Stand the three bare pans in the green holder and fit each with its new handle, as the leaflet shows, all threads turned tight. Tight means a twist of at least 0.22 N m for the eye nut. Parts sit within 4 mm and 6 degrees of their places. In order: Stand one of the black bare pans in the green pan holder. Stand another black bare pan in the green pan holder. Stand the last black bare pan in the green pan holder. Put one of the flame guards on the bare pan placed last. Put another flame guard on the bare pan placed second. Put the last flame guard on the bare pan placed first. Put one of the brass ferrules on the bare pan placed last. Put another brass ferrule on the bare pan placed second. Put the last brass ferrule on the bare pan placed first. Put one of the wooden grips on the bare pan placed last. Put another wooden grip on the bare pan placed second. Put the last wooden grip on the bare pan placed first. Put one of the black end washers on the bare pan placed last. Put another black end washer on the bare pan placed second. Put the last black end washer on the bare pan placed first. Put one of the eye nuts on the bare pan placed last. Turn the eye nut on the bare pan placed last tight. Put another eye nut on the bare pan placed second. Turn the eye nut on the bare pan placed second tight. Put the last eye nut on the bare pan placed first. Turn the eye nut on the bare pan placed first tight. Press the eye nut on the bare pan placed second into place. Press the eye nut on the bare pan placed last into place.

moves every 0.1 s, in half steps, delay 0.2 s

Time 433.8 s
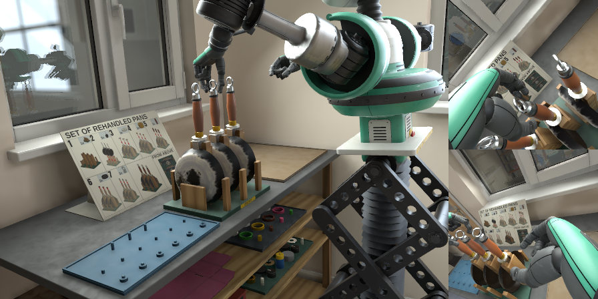C514 R547526619450548427417500556021t514522625i515572626m506543574r490540566l478539559e675504632 L490532570500600501563501422043t515482624i524424625m507424625r490460566l479461560e503479464

Lt500497500i500503500m500503500
Lt500495500i500505500m500505500
Lt500495500i500505500
Lt500496500i500505500m500505500
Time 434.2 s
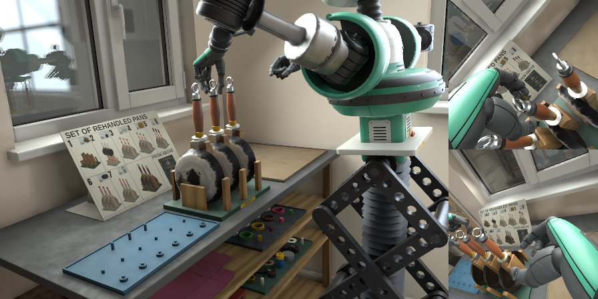C514 R547526619450548427417499556021t514522625i515572626m506543574r490540566l478539559e675504632 L490532569500600501563501422040t515481624i524425625m507426625r490460566l479461560e503479464

Lt500497500i500505500m500505500
Lt500497500i500505500m500505500
Lt500496500i500505500m500505500
Lt500496500i500505500m500505500
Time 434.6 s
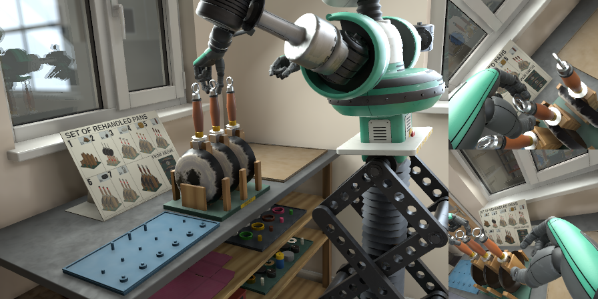C514 R547526619450548427417499556021t514522625i515572626m506543574r490540566l478539559e675504632 L490532569500600501563501422029t515476624i524432625m507432625r490460566l479461560e503479464

Lt500496500i500505500m500505500
Lt500496500i500505500m500505500
Lt500496500i500505500m500505500
Lt499500500i500501500m500501500
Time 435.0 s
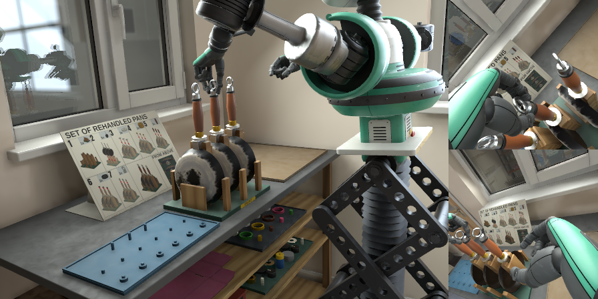C514 R547526619450548427417500556021t514522625i515572626m506543574r490540566l478539559e675504632 L490532569500600501563501422018t515471624i524438626m507438625r490460566l479461560e503479464

Lt500493498i499504498m499503498r500500499l500500499
Lt501485495i499507497m499507496r500500497l500500497
Lt502480493i498510496m499509495
Lt502482494r500500497l501499497
Li498511496m500509496r500500497
L500498500i498511497m500509497r500500497l501499498
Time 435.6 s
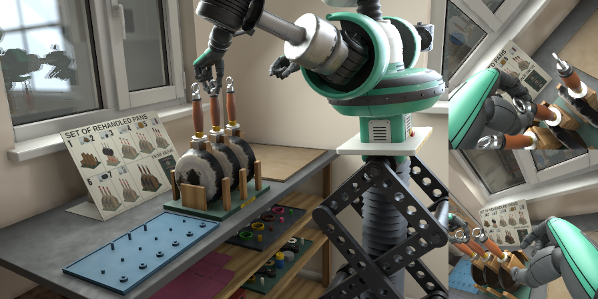C514 R547526619450548427417500556021t514522625i515572626m506543574r490540566l478539559e675504632 L490533569500600501563501422014t515468624i524439625m506440625r490460564l479461557e503479464

Lt503482494r500500497l500500498
hold
L503498505r500499497l500500498
L507498510
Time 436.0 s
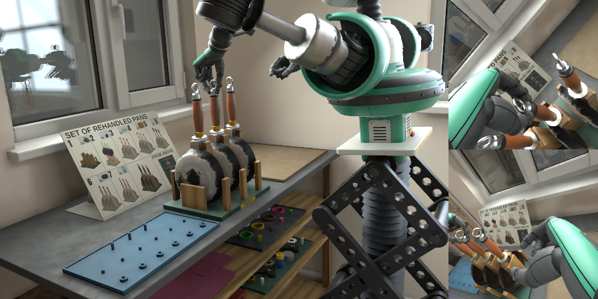C514 R547526619450548427417500556021t514522625i515572626m506543574r490540566l478539559e675504632 L490532569500600501563501422014t515469624i524440626m506440625r490460560l479460554e503479464

L506498513
L506498513r500499498l500499499
L505498511
L505498508
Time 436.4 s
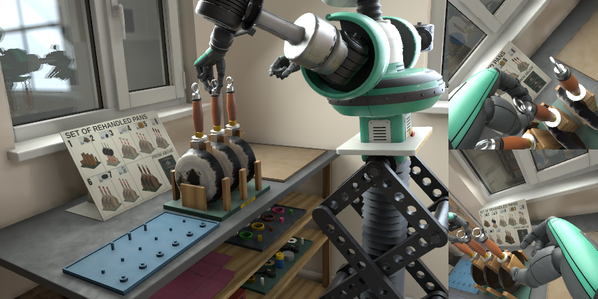C514 R547526619450548427417500556021t514522625i515572626m506543574r490540566l478539559e675504632 L491532571500600501563501422014t515469624i523440626m506441625r490459558l479460552e502479465

L506498506r499498499l500499499
hold
hold
hold
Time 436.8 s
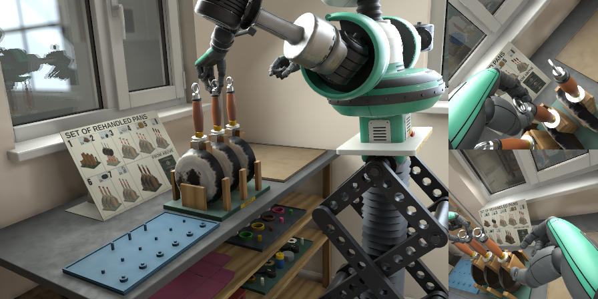C514 R546526619450548427417500556021t514522625i515572626m506543574r490540566l478539559e675504632 L492533572500600501563501422013t514469624i523441625m506441625r490457556l478458551e502478467

L503498501
L501498497
L501498497
hold
L499498498
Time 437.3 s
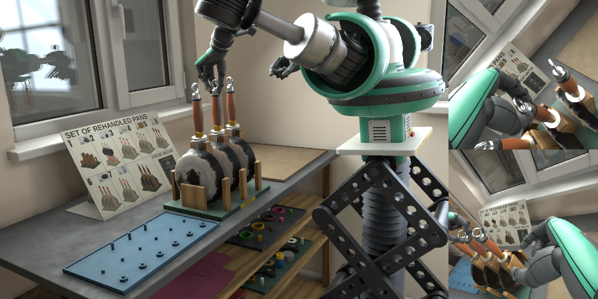C514 R547526619450548427417500556021t514522625i515572626m506543574r490540566l478539559e675504632 L492533572500600501563501422013t515469624i523441626m506441625r490457556l478458551e502478467

hold
hold
L499498498
L498498497
hold
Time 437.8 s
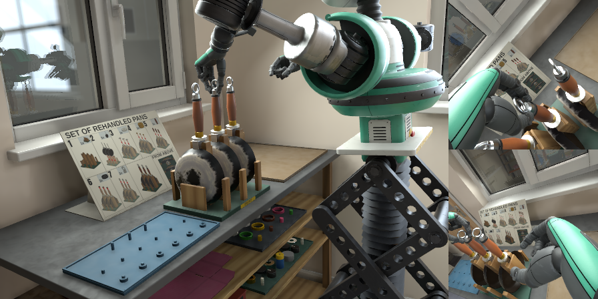C514 R547526619450548427417500556021t514522625i515572626m506543574r490540566l478539559e675504632 L491533572500600501563501422014t515469624i523440626m506441625r490457556l478458551e502479466

L499498498t503485495i499507497m499506497
Lt501495499i500503499m500502499
Lt500501500i500499500m500499500
Lt500502500
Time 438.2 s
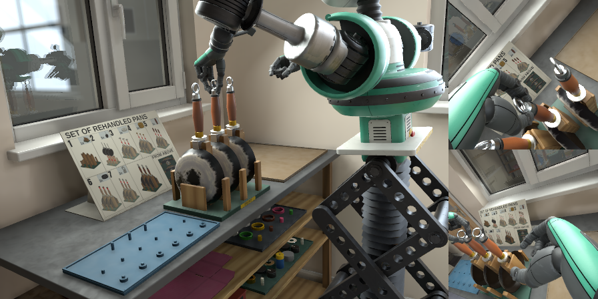C514 R547526619450548427417500556021t514522625i515572626m506543574r490540566l478539559e675504632 L491532571500600501563501422014t515469624i524440625m506441625r490457556l478458551e502479466

L500500500t500502500i499498500m500498500
Lt500502500i500498500m500498500
Lt500505500i500493500m500493500r500501501l500501501
Lt500509500i500489500m500489500r500501502
Lt500507500r500502506l501502505
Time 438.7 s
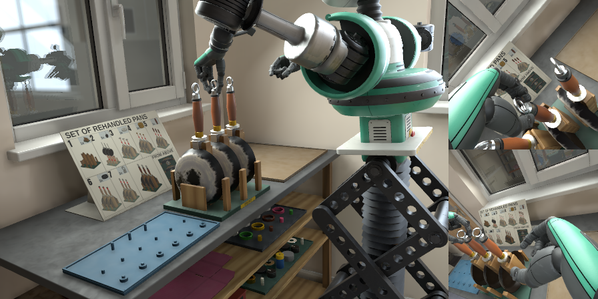C514 R547526619450548427417499556021t514522625i515572626m506543574r490540566l478539559e675504632 L491532572500600501563501422020t515473624i523437626m506438625r490457556l478458551e502479466

Lt500503500r500501504l501501503
Ll501501506
Lr500502503
Lr500502503l500501504
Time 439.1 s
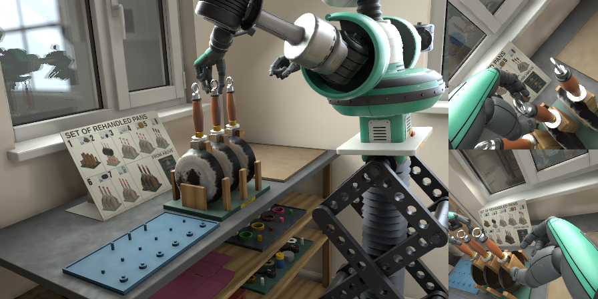C514 R547526619450548427417500556021t514522625i515572626m506543574r490540566l478539559e675504632 L491532572500600501563501422038t515480624i523427626m506427625r490459561l478460555e502479466

Lr500501503l500500502
hold
Lr500499501
Lr500499501
L500496500r500499501
L500488500
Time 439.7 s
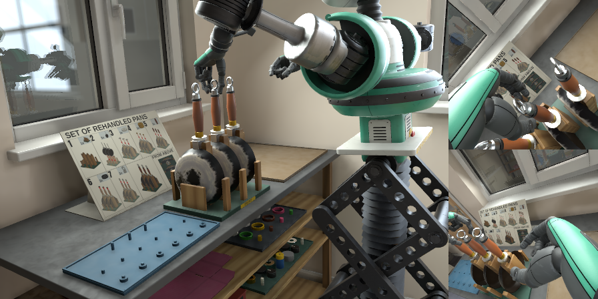C514 R547526619450548427417499556021t514522625i515572626m506543574r490540566l478539559e675504632 L491532572500600501563501422038t515480624i523427626m506427625r490460565l478461560e502479466

L501474502r500500501
L508454509e510478508
L516440521t500502500i500497500m500497500
L529444541499500503500t500503500
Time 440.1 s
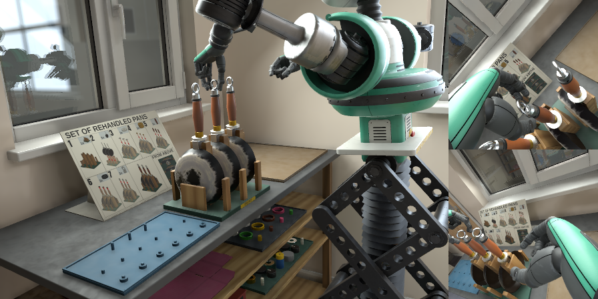C514 R547526619450548427417500556021t514522625i515572626m506543574r490540566l478539559e675504632 L491529572500600501563501422038t515480624i523427626m506427625r490460566l478461560e502478466

L539458556m500497500
L541476559497498502500
L535486554e510470560
L528492539e509478544
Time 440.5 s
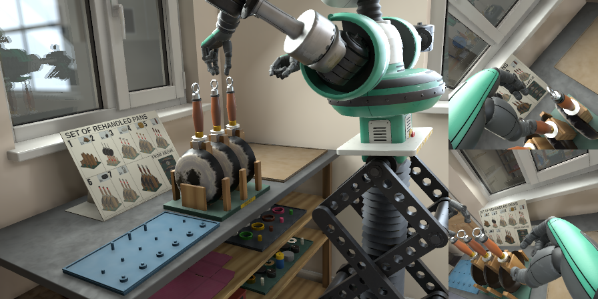C514 R547526619450548427417499556021t514522625i515572626m506543574r490540566l478539559e675504632 L498519581499600501563501422043t514482624i523424626m506424625r490460566l478461560e504472474

L519494526e507486529
L511498514
L505498508
L503500505
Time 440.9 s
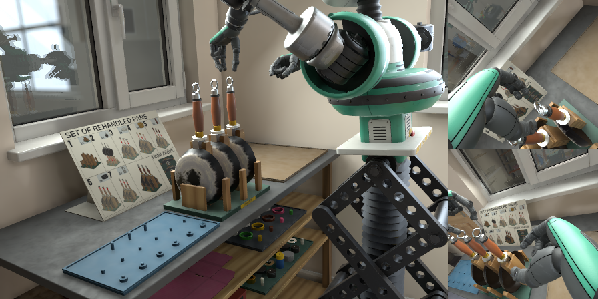C514 R547526619450548427417499556021t514522625i515572626m506543574r490540566l478539559e675504632 L503517588499600499564500423044t514483624i523424626m506424625r490460566l478461560e506467484

hold
hold
hold
L499510498
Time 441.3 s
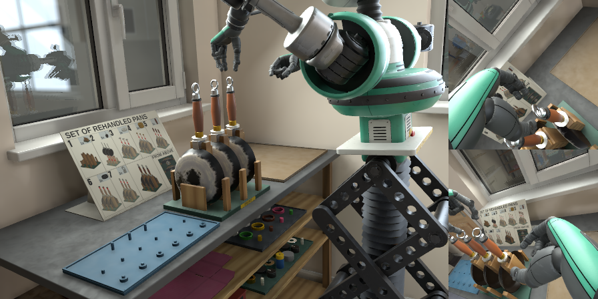C514 R547526619450548427417500556021t514522625i515572626m506543574r490540566l478539559e675504632 L504517589499600500563501423044t514483624i523424626m506424625r490460566l478461560e506466485

L500522500502500499500
L500538500503500498500
L500546500
L499550498
L500546500e495508503
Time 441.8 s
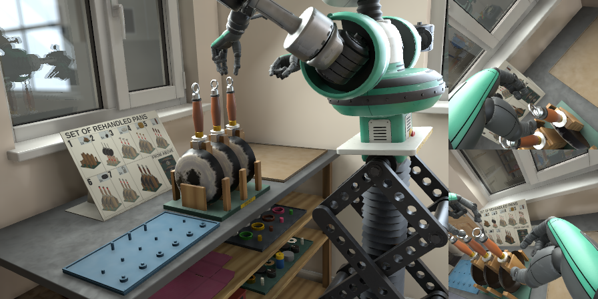C514 R547526619450548427417499556021t514522625i515572626m506543574r490540566l478539559e675504632 L504521589499600501563501423044t514483624i523424626m506424625r490460566l478461560e505468485

L500536500
L500524500
hold
hold
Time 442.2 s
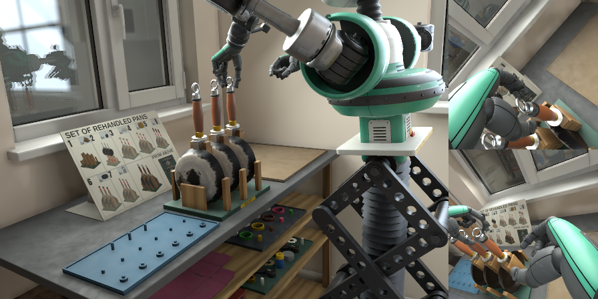C514 R547526619450548427417500556021t514522625i515572626m506543574r490540566l478539559e675504632 L504531589500600501563501423044t514483624i523424626m506424625r490460566l478461560e504470486

hold
Lt501494500i500506500m500505500
L500500500
Li500506500m500505500
Lt500496500i500506500m500505500
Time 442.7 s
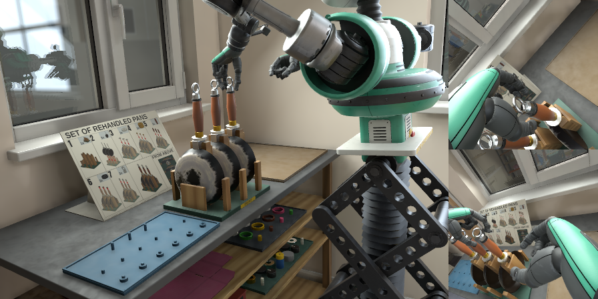C514 R547526619450548427417499556021t514522625i515572626m506543574r490540566l478539559e675504632 L504533589500600501563501423041t515481624i523425626m506425625r490460566l478461560e503471486

Lt500497500i500506500m500505500
Lt500496500i500506500m500505500
Lt500496500i500506500m500505500
Lt500496500i500506500m500505500
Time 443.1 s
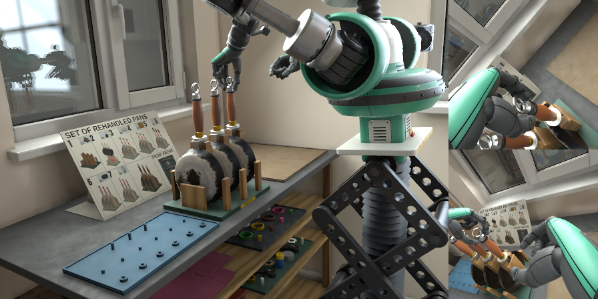C514 R547526619450548427417500556021t514522625i515572626m506543574r490540566l478539559e675504632 L504533589500600501563501423027t515475624i523434626m506432625r490460566l478461560e503471486

Lt500496500i500507500m500505500
Lt500496500i500501499m500505500
Lt500501500m500505500
Lt500498500i500505499m500501500
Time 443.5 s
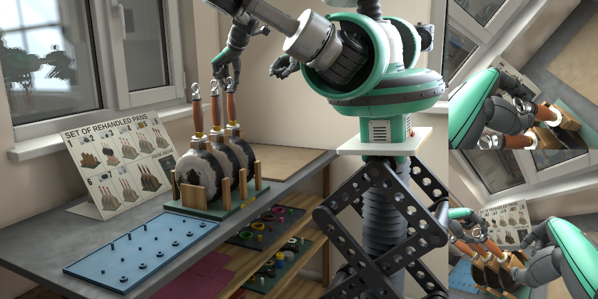C514 R547526619450548427417500556021t514522625i515572626m506543574r490540566l478539559e675504632 L503533589500600501563501423017t515471624i524440626m506438625r490460566l478461560e503471486

Lt500490498i499509499m500504498r500500499l501500499
L502500499t501484495i498511497m500506496r500500497l501500497
Lm499507496
Lt501485495r500500497l501500497
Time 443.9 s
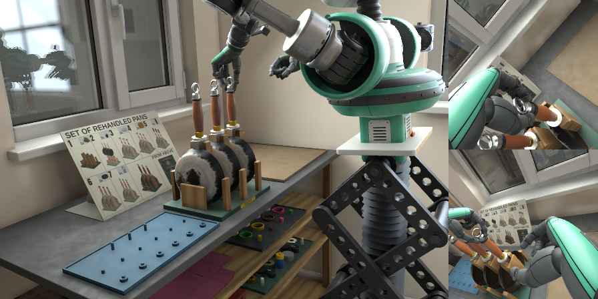C514 R547526619450548427417500556021t514522625i515572626m506543574r490540566l478539559e675504632 L503533589499600501563501423015t515471625i524441626m506440626r490460566l479461560e503471486

Lr500500497l501500497
Lr500500497
hold
L503498501i499510496r500499497l500500498
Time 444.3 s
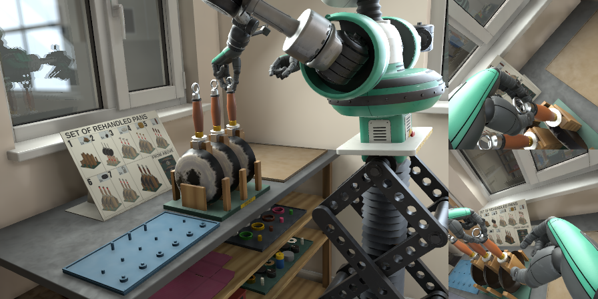C514 R547526619450548427417500556021t514522625i515572626m506543574r490540566l478539559e675504632 L504533589500600501563501423014t515470624i524441626m506440625r490460562l479461556e503471486

L503498505
L505498508
L507498510t501486496i498509498m500506498r500499498l500499498
L507498510
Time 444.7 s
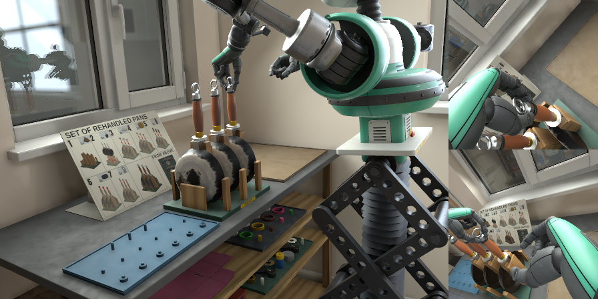C514 R547526619450548427417500556021t514522625i515572626m506543574r490540566l478539559e675504632 L504533590500600501563501423013t515470624i525442625m506441625r490460558l479461553e504471486

L505498511
L504498507r499499499l500499499
L503498505t502485496i498508497m500507497
Lr499498499
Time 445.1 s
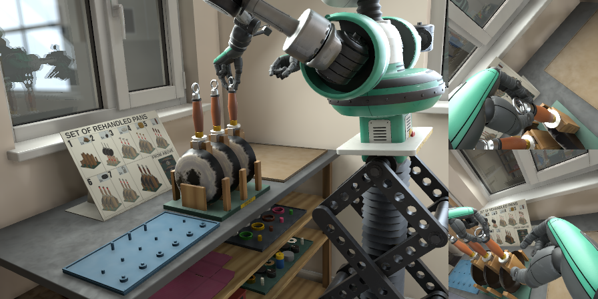C514 R547526619450548427417499556021t514522625i515572626m506543574r490540566l478539559e675504632 L505533592500600501563501423013t515470624i525444626m505440625r490459557l479460551e504470489

Lt503482495i498507497m500508496l500499500
L500498500t503481494i498507497m500509496
L497498495t503480493
L496498493m500510495
Lt502487496i498506498m500507497
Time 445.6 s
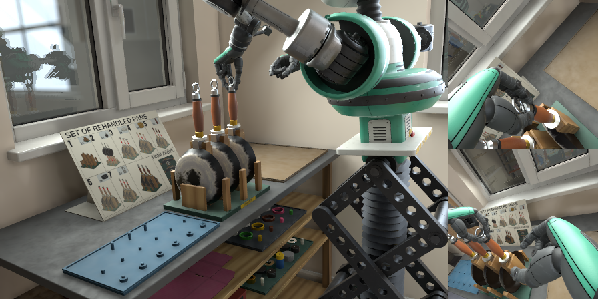C514 R547526619450548427417500556021t514522625i515572626m506543574r490540566l478539559e675504632 L505533592500600501563501423012t515469624i524445625m505440625r489457556l478458551e504470489

hold
Lt501487496
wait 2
L501498502
hold
L503498501
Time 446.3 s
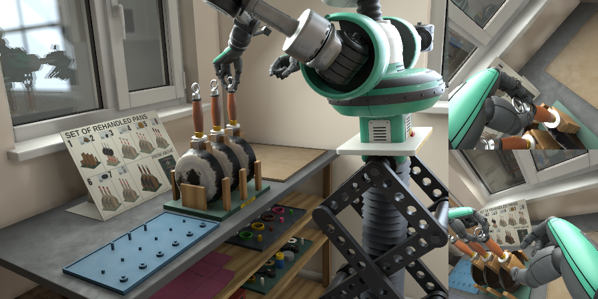C514 R547526619450548427417500556021t514522625i515572626m506543574r490540566l478539559e675504632 L505533592499600501563501423012t515469624i524444626m505440625r489457556l478458551e504471488

Lt501493498i499503498m500504498
Lt499500500i500501500m500501500
Lt500501500i500499500m500499500
Lt500501500i500498500m500498500
Lt500501500i500497500m500498500
Lt500502500i500497500m500497500
Lt500508500i500488500m500492500r500502504l501502502
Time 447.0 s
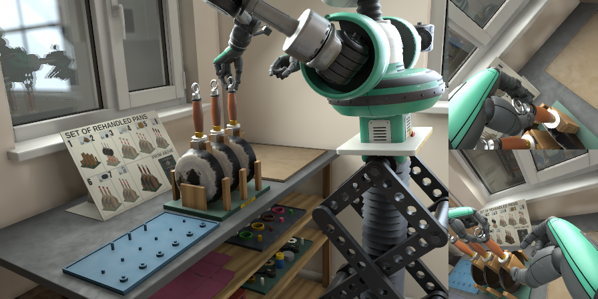C514 R547526619450548427417499556021t514522625i515572626m506543574r490540566l478539559e675504632 L505533592499600501563501423016t515471624i524442626m505438626r489457556l478458551e504471488

L500500500t500510500i499486500m500490500r500501503l500501503
Lt500507500m501493500r500502507l501502505
Lt500502500l500501504
Li500499500r500500504
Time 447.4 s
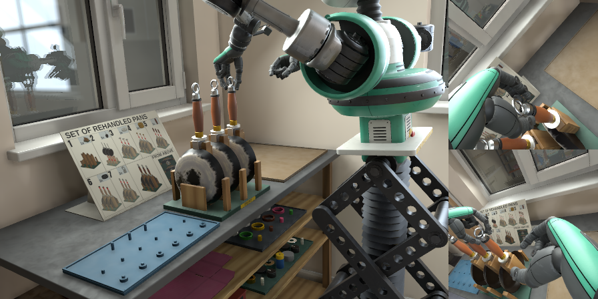C514 R547526619450548427417500556021t514522625i515572626m506543574r490540566l478539559e675504632 L505532592499600501563501423032t515478624i524431626m505430626r490458558l478459553e504471489

Lt500499500r500500502l500500502
Lr500500502
Ll501500502
Lr500500502
hold
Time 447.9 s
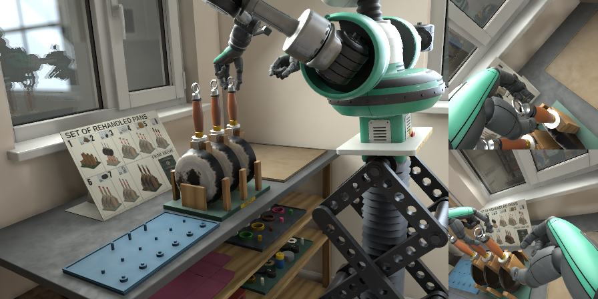C514 R547526619450548427417500556021t514522625i515572626m506543574r490540566l478539559e675504632 L505533592500600501563501423038t515480624i524427626m506427626r490459565l478460558e504471489

hold
L500482500
L502462499t500502500i500498500m500497500
L503436493t500508500i500493500m500492500l500501501e515478486
L507420481t500512500i500488500m500488500
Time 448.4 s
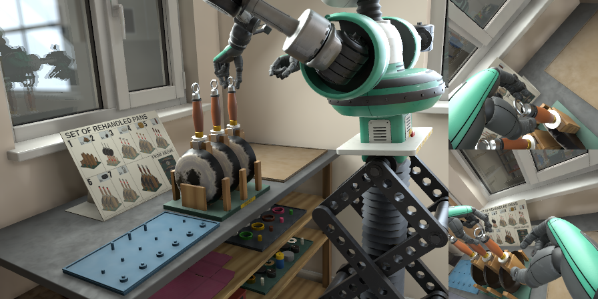C514 R547526619450548427417500556021t514522625i515572626m506543574r490540566l478539559e675504632 L505530592499600501563501423038t515480624i524427626m506427626r490459566l479460559e504470488

L518424457
L529444431
L539466413
L540480407e515506416
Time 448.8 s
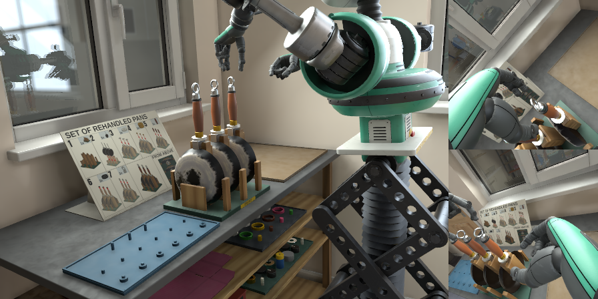C514 R547526619450547427417500556021t514522625i515572626m506543574r490540566l478539559e675504632 L507516586499600502563502423060t515491624i524415626m506415626r490459566l478461560e506466483

L532488424e515508431
L522494450e510508453
L511498476
L505500492
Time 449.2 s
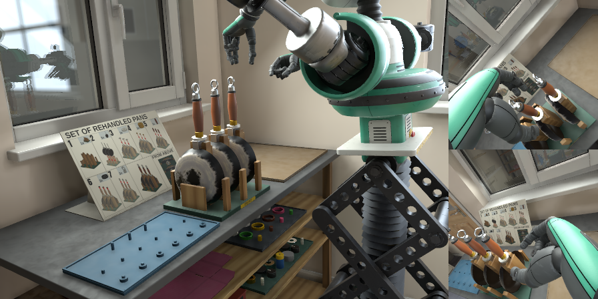C514 R547526619450548427417499556021t514522625i515572626m506543574r490540566l478539559e675504632 L514511569499600502564502423062t515492624i524414626m506415626r490459566l478461560e509468466

hold
L500500500
hold
hold
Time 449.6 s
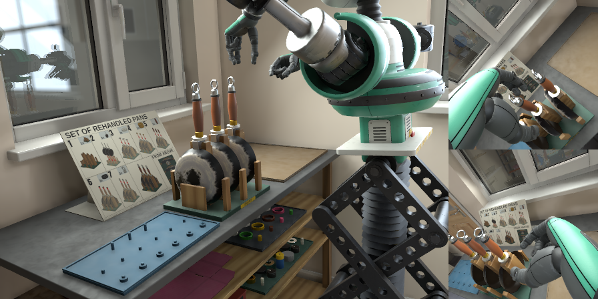C514 R547526619450548427417500556021t514522625i515572626m506543574r490540566l478539559e675504632 L515511567499600501563501423062t515492624i524414626m506415626r490459566l478461560e510468463

hold
hold
hold
hold
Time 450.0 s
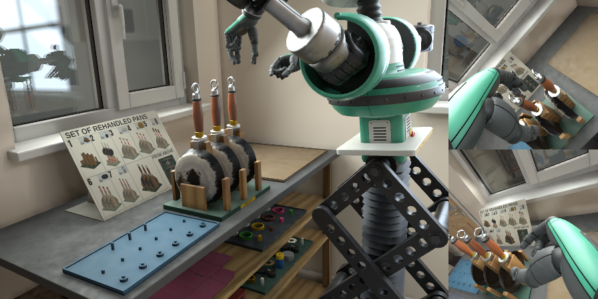C514 R547526619450548427417499556021t514522625i515572626m506543574r490540566l478539559e675504632 L515511567499600501563501423062t515492624i524414626m506415626r490459566l478461560e510468464

hold
hold
hold
hold
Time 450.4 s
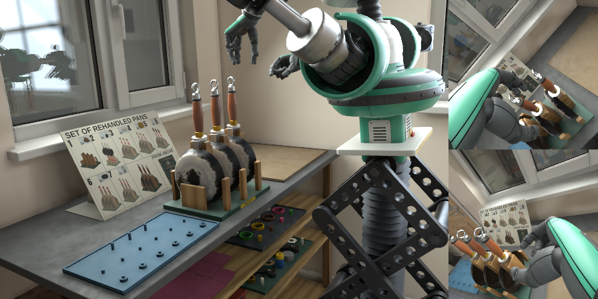C514 R547526619450548427417500556021t514522625i515572626m506543574r490540566l478539559e675504632 L515511567499600501563501423062t515492624i524414626m506415626r490459566l478461560e510468464

done
